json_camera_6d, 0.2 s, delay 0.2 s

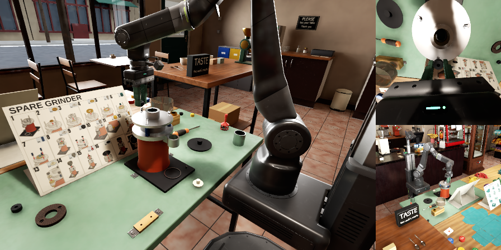R -175 -87 761, -5 90 43, -44 37 -82, 24. Base. Camera 515, 5 -90 -43
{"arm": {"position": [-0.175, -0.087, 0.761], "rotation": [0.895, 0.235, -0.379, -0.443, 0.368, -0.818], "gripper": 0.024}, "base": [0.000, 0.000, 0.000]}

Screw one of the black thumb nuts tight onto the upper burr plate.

{"arm": {"position": [-0.174, -0.085, 0.762], "rotation": [0.893, 0.236, -0.382, -0.446, 0.367, -0.816], "gripper": 0.000}, "base": [0.000, 0.000, 0.000]}
